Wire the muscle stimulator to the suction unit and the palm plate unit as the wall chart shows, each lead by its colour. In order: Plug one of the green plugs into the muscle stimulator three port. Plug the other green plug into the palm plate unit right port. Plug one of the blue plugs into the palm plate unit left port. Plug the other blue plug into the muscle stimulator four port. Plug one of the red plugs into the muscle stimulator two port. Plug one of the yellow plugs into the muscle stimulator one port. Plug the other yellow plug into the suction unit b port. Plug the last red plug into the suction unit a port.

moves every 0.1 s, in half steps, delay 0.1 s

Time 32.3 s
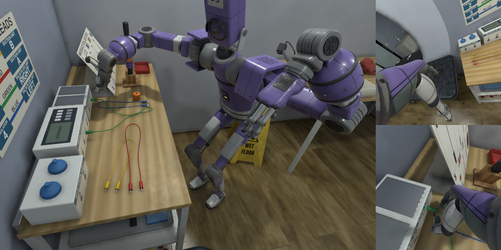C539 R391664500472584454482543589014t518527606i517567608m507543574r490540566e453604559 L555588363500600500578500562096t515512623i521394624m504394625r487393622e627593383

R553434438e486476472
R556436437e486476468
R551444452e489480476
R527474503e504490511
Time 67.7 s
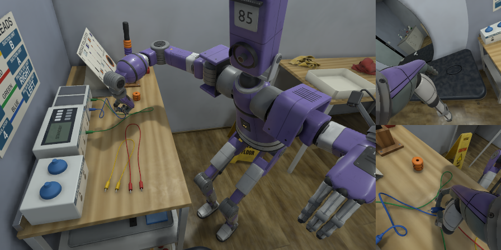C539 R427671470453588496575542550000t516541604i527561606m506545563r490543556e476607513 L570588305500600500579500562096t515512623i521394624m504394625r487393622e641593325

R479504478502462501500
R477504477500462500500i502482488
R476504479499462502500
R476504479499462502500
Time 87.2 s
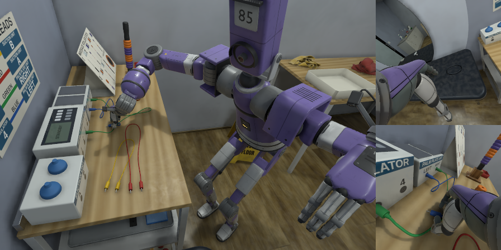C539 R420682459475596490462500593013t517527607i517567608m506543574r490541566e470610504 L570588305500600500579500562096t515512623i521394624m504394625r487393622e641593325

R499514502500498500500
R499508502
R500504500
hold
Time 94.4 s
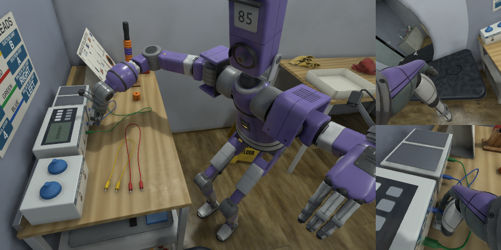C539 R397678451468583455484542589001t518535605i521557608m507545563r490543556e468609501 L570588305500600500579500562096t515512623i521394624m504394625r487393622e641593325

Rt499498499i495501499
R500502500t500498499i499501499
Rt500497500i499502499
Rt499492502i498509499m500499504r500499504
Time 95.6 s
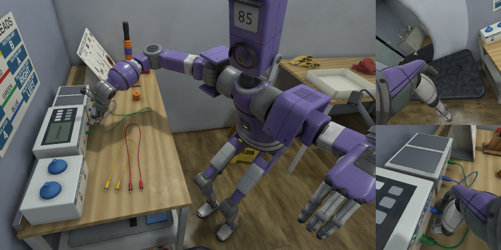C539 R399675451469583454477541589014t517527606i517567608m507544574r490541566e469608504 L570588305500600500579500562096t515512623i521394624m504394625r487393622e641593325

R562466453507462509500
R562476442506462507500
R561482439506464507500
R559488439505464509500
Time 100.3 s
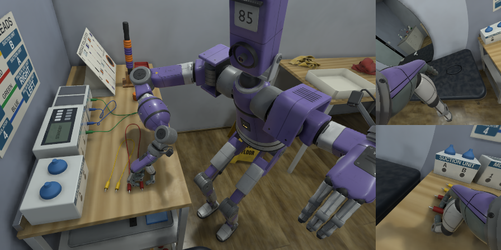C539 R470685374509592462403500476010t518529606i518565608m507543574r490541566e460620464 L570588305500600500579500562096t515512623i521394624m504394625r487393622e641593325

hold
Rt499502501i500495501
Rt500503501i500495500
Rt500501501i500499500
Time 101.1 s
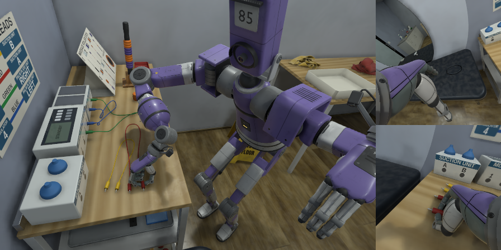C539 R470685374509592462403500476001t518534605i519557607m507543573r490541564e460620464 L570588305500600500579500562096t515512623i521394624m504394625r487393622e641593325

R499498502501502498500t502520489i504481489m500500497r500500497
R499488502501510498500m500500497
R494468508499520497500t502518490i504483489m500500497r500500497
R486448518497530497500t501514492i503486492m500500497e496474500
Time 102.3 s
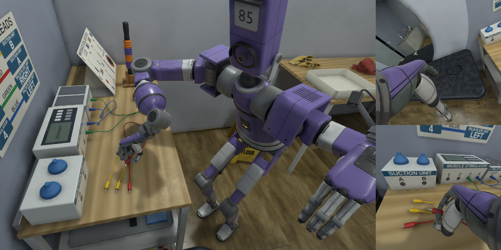C539 R453670392493590458406508532001t518534606i518557608m507544563r490543556e460613475 L570588305500600500579500562096t515512623i521394624m504394625r487393622e641593325

R448504554500538496500
R447504556500540496500
R448506554497540497500
R445508552497540497500e504494521
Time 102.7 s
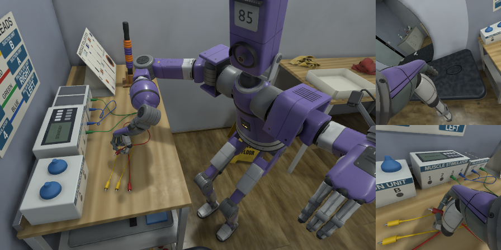C539 R442671404485590460419512557002t518534606i518557608m507545562r490543555e461613482 L570588305500600500579500562096t515512623i521394624m504394625r487393622e641593325

R444508548498538495500
R443508547498538495500
R441512546498538495500
R439516539498538495500
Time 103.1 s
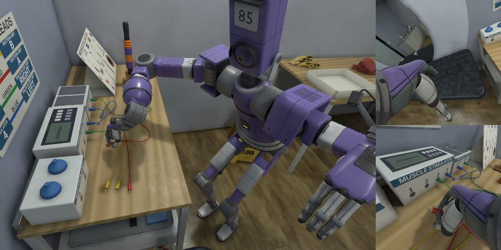C539 R431672413478590463437516576002t518534606i518557608m507545562r490543555e462613485 L570588305500600500579500562096t515512623i521394624m504394625r487393622e641593325

R439516530498538495500
R442518518500540496500t501511494i502489493m500500501
R457516510499534497500t501513493i503487492r500500501
R473512501499522497500t501515491i503485490
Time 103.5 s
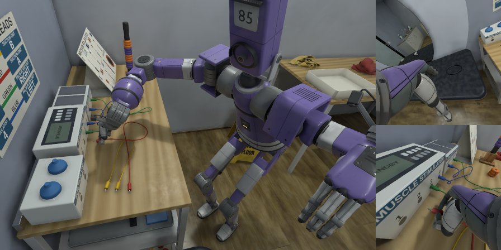C539 R417676421472591468462520590002t518534606i518557608m507545562r490543555e461614482 L570588305500600500579500562096t515512623i521394624m504394625r487393622e641593325

R485506500498512499500t502517490i504483489
Rt502513493i503487492m500500499r500501499
R498502499t501508495i501491495
hold
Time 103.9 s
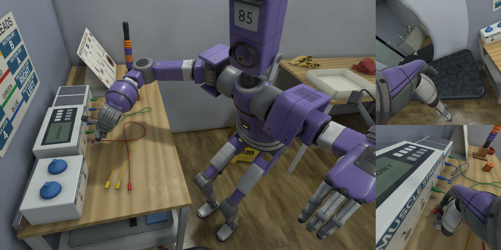C539 R412678422469591472476521595002t517534606i519557608m507545563r490543556e461615478 L570588305500600500579500562096t515512623i521394624m504394625r487393622e641593325

R500500500
Rr500500501
hold
hold
R496498500501506498500
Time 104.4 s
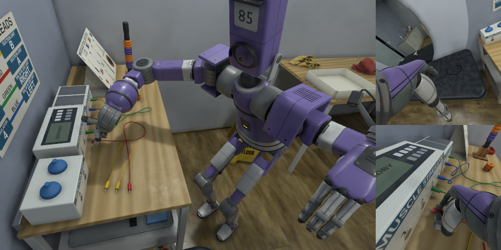C539 R412678422469591472476521595002t518534606i518557608m507545562r490544556e461616478 L570588305500600500579500562096t515512623i521394624m504394625r487393622e641593325

R491496500501510498500
R490498498
R490500498500502500500
R490500498
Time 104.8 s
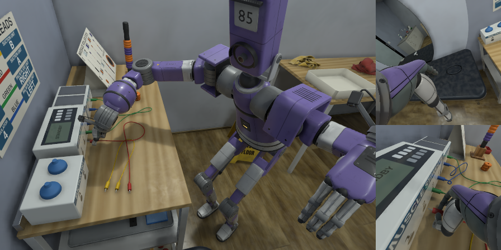C539 R410678422468591474480521596002t518534606i518557608m507545562r490544556e460616476 L570588305500600500579500562096t515512623i521394624m504394625r487393622e641593325

R493500497
R494500498
R494500499
R492500499
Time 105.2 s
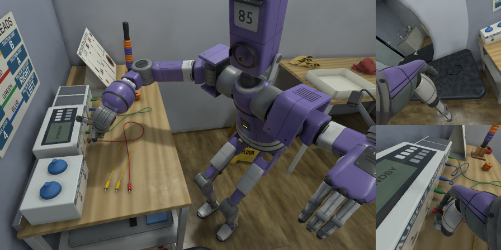C539 R409678421468591474481521596002t518534606i518557608m507545562r490544556e460616475 L570588305500600500579500562096t515512623i521394624m504394625r487393622e641593325

R492500499
R494500498
R494500498
Rt501511495i502488494m500500501
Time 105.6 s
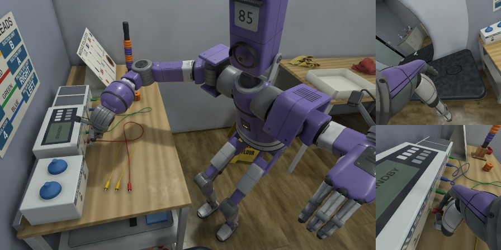C539 R407678421468591474481521596002t517534606i518557608m507545562r490544556e460616474 L570588305500600500579500562096t515512623i521394624m504394625r487393622e641593325

Rt502513493i503487492
Rt502515492i503485491
Rt503517490i504483489
Rt503519489i504482488
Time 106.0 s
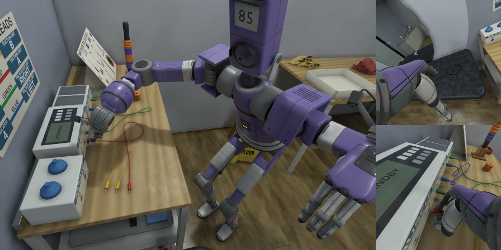C539 R407678421468591474481521596001t517535606i519557608m507545563r490544556e460616474 L570588305500600500579500562096t515512623i521394624m504394625r487393622e641593325

Rt503520488i504481487
hold
hold
R493500497
R487500494
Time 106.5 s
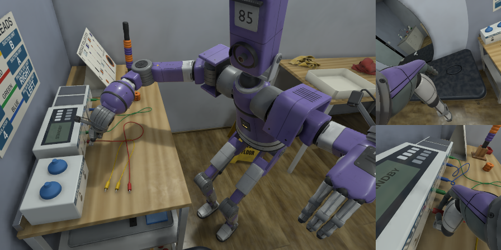C539 R407678421468591474481521596001t517535606i519557607m507545563r490544556e460616474 L570588305500600500579500562096t515512623i521394624m504394625r487393622e641593325

R485498494
R485498494
R482498492
R481498489
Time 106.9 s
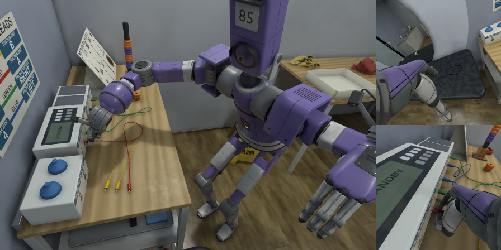C539 R405678421468591474481521596001t516535605i518557607m507545563r490544556e460616473 L570588305500600500579500562096t515512623i521394624m504394625r487393622e641593325

hold
hold
R493498495
R498500499
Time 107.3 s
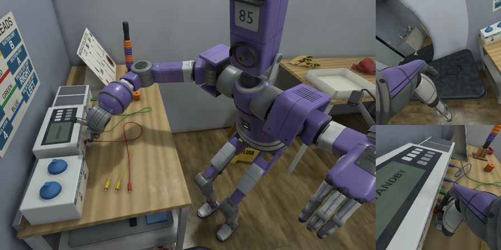C539 R404678420468591474481521596001t515536605i518557608m507545563r490544556e460616472 L570588305500600500579500562096t515512623i521394624m504394625r487393622e641593325

R502500501
R504500502
hold
R502500501t504518489i504482489
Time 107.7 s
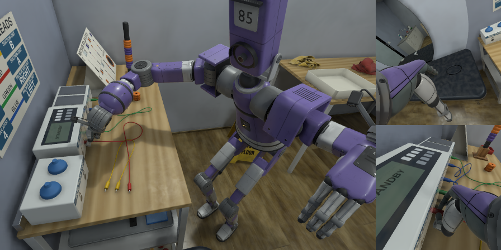C539 R405678420468591474481521596001t517535606i519557607m507545563r490544556e460616473 L570588305500600500579500562096t515512623i521394624m504394625r487393622e641593325

Rt504513492i503486492m500500499r500500499
R502500501t503509495i502490495
Rt502508496i502491496
hold
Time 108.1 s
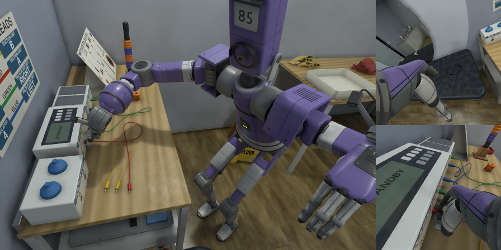C539 R405678420468591474480521596002t518535606i519557608m507545562r490544555e460616473 L570588305500600500579500562096t515512623i521394624m504394625r487393622e641593325

Ri501491495
hold
Rt501507496i501493496
Rt501502499i501497499
Rt500499500i501500500
Rt500499500i500501500
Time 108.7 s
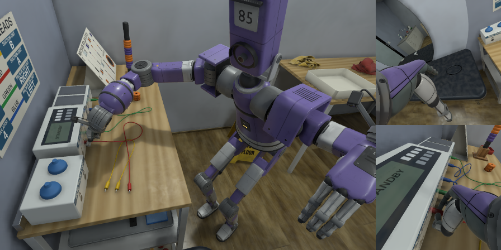C539 R405678420468591474480521596003t518533606i519558609m507545562r490544555e460616473 L570588305500600500579500562096t515512623i521394624m504394625r487393622e641593325

Rt500498500i500502500
Rt500497500i500502500
Rt500494500i500507499m500499502r500499502
Rt499493500i499508499m500499506r500498506
Rt499497500m500500507r500497506
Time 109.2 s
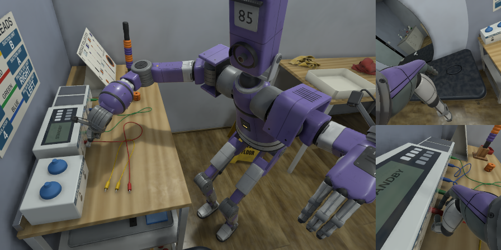C539 R405678421468591474481521596011t518528606i519563608m507544563r490543556e460616473 L570588305500600500579500562096t515512623i521394624m504394625r487393622e641593325

Ri499502500m500500506r500498507
R500498500i499500500m499500506r500499505
R504492502500494500500m499499505r500500504
R508482501502486501500r500500502
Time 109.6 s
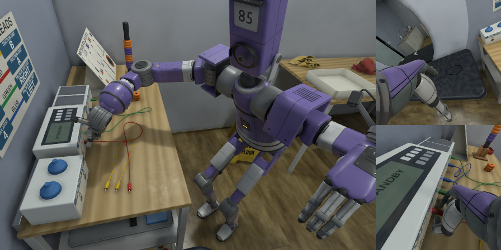C539 R405678421468591474480521596014t517526606i517567608m506544572r490540564e460616473 L570588305500600500579500562096t515512623i521394624m504394625r487393622e641593325

R518466499503476503500
R530456491502468505500
R540458483502464505500
R543470475503464503500e503480523
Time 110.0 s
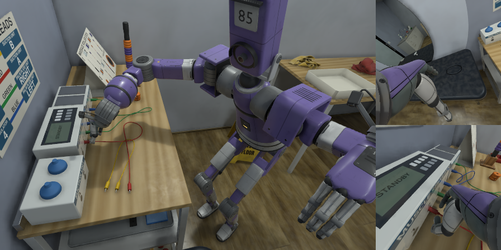C539 R410670419471591469461519590014t517526606i517567608m506543574r490540566e460613479 L570588305500600500579500562096t515512623i521394624m504394625r487393622e641593325

R547476468503464503500
R549482462502464505500
R546488463502464505500
R545490461501464503500
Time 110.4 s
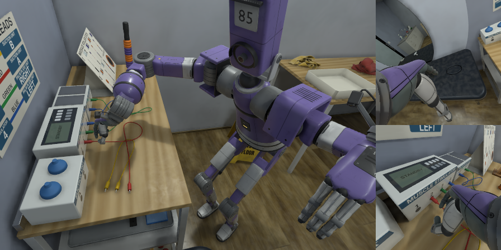C539 R419666413476590464441515579014t517526606i517567608m506543574r490540566e461610483 L570588305500600500579500562096t515512623i521394624m504394625r487393622e641593325

R546492459501464503500
R545494456503464503500
R544496458502464505500
R544498458502464505500
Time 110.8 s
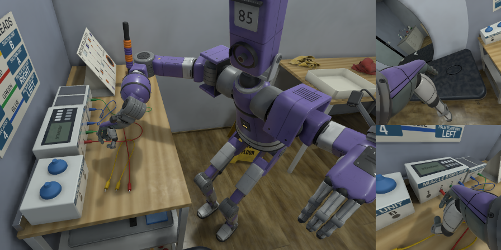C539 R431664403484590460419511558014t517526606i517567608m506543574r490540566e461610482 L570588305500600500579500562096t515512623i521394624m504394625r487393622e641593325

R545500456502464505500
R545502456503464503500e496496483
R546504455501464503500e496496483
R543504456500464504500
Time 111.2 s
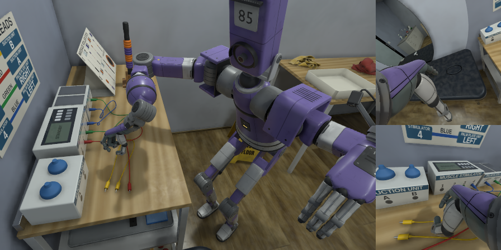C539 R441664394492591459406507534014t517526606i517567608m506543574r490540566e460610479 L570588305500600500579500562096t515512623i521394624m504394625r487393622e641593325

R545510456502462505500
R545514456502462505500
R540520458501464503500
R537526459501464503500
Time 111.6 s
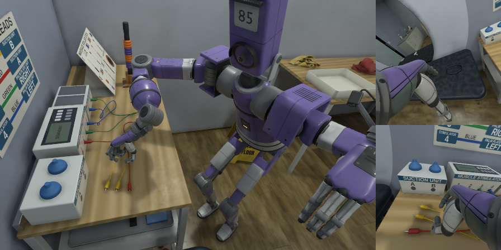C539 R450666386499591459401504511014t517526606i517567608m506543574r490540566e459610476 L570588305500600500579500562096t515512623i521394624m504394625r487393622e641593325

R528532466502464505500
R520534474502466505500
R509526484501474503500
R502516494499484502500
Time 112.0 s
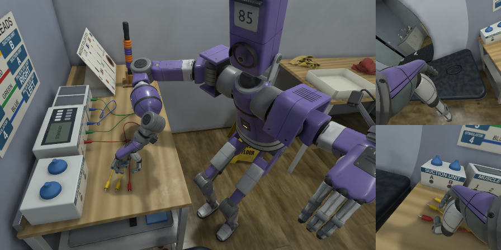C539 R456672378507592461401501484014t517526606i517567608m506543574r490540566e459613473 L570588305500600500579500562096t515512623i521394624m504394625r487393622e641593325

R500508500
R500504500500498500500
hold
hold
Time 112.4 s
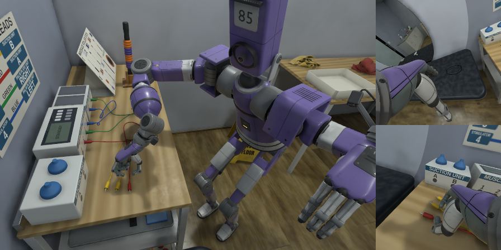C539 R457675377509592462403500477014t517526606i517567608m506543574r490540566e460614473 L570588305500600500579500562096t515512623i521394624m504394625r487393622e641593325

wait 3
R503506493
R506514485e498502480
R509526480
R510536476
